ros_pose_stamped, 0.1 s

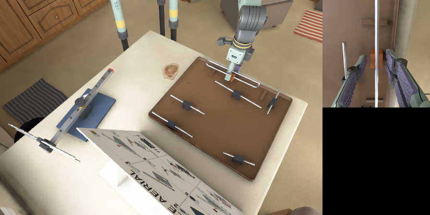R 568 243 43, 0 0 -100, -63 78 0, 39. Base. Camera 1043 -150 671, -53 10 -84, 26 97 -4
pose: {position: {x: 0.5684, y: 0.2434, z: 0.0432}, orientation: {x: 0.332, y: -0.943, z: -0.001, w: 0.001}}
gripper: {position: 0.0387}
base: {forward: 0.0000, left: 0.0000, turn_left: 0.000}

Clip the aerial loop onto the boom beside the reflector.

pose: {position: {x: 0.5686, y: 0.2436, z: 0.0361}, orientation: {x: 0.332, y: -0.943, z: -0.001, w: 0.000}}
base: {forward: -0.0001, left: 0.0000, turn_left: 0.000}
